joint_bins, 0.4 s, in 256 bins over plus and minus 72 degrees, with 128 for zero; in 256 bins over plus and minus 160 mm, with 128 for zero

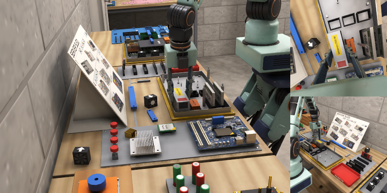R joints -39 38 1 94 -10 54 136, 438 290 55, 0 -17 -98, -100 0 0, 43. Torso joints 370. Base. Camera 638 1328 511, -7 -91 -40, -99 10 -6

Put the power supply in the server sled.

128 128 128 128 128 128 128 101 128 128 128 128
